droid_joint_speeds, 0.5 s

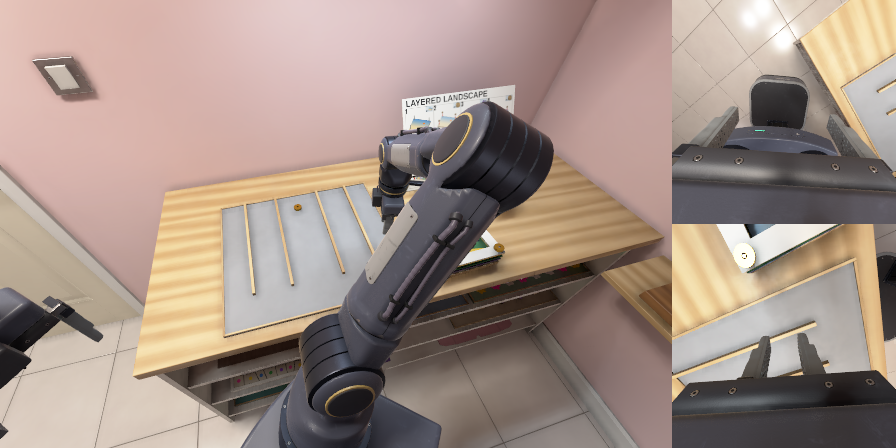R joints -38 -19 -105 101 -30 57 98, 109 -601 115, -1 0 -100, -40 92 0, 33. L joints -47 25 -5 86 -13 83 45, 377 -12 292, 0 0 -100, 0 -100 0, 110. Torso joints 479. Base. Head -64 48. Camera 5 -73 691, 29 -61 -74, -90 -43 0

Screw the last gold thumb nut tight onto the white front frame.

[-0.80, -0.25, -0.15, -0.27, -0.38, 0.27, -0.06, 0.70, 0.00, 0.00, 0.00, 0.00, 0.00, 0.00, 0.00, 0.00, 0.000, 0.000, 0.000, 0.000, 0.00, 0.00]
